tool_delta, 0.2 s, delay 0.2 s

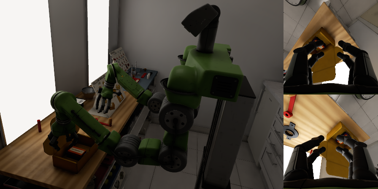R -193 613 1126, -26 96 -11, 40 0 -91, 31, tips 18 -24 145, 18 23 145, -18 22 145, -18 -23 145. L -301 613 784, -15 96 25, -86 0 -51, 37, tips 19 27 146, 18 -27 146, -18 -27 146, -18 27 146. Base. Camera 848, 3 40 92, 100 -8 0

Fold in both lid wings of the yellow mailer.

R432462518478503432503t500499501i500502501m500503501r500498502 L429538519521503569493t500495499i500506499m500506499r500494499 B500500500
